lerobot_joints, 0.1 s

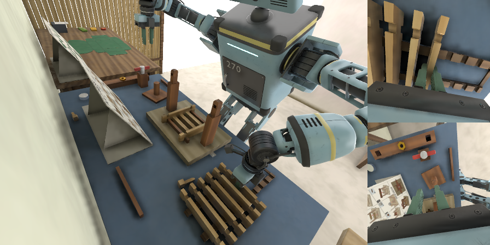R joints 152 74 -105 113 -74 103 -50, 419 -396 297, 1 0 -100, -100 1 -1, 28. L joints 136 58 -137 108 91 -58 -44, 455 359 30, -2 1 -100, -100 0 2, 11. Torso joints 395. Base. Camera 849 453 567, -51 -57 -65, -80 59 11
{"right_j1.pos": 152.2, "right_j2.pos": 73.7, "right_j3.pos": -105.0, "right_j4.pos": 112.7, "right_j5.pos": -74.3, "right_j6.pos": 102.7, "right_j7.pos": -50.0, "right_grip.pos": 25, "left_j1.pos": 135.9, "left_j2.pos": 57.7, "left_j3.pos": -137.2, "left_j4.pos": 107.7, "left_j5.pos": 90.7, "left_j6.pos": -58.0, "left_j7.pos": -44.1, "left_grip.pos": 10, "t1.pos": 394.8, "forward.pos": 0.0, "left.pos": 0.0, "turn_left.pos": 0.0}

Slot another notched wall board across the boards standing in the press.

{"right_j1.pos": 152.8, "right_j2.pos": 73.7, "right_j3.pos": -104.6, "right_j4.pos": 112.6, "right_j5.pos": -74.0, "right_j6.pos": 103.2, "right_j7.pos": -49.9, "right_grip.pos": 25, "left_j1.pos": 138.2, "left_j2.pos": 59.4, "left_j3.pos": -135.5, "left_j4.pos": 109.4, "left_j5.pos": 91.3, "left_j6.pos": -61.2, "left_j7.pos": -44.3, "left_grip.pos": 0, "t1.pos": 391.3, "forward.pos": 0.0, "left.pos": 0.0, "turn_left.pos": 0.0}
